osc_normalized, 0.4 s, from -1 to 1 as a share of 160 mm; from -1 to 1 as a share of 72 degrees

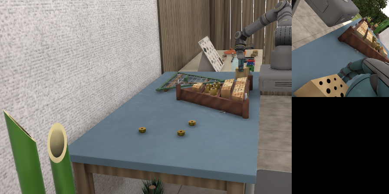R 291 -255 64, 0 0 -100, -1 100 0, 56, tips 12 5 105, 20 73 105, 5 74 106. Base. Camera 142 1722 491, 36 -89 -28, -93 -36 -8

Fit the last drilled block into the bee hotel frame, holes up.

[0.000, 0.000, 0.000, 0.000, 0.000, 0.000, -0.14, -0.001, 0.034, 0.000, 0.000, -0.027, 0.000, 0.000, -0.039, 0.000, 0.000, 0.000, 0.000]
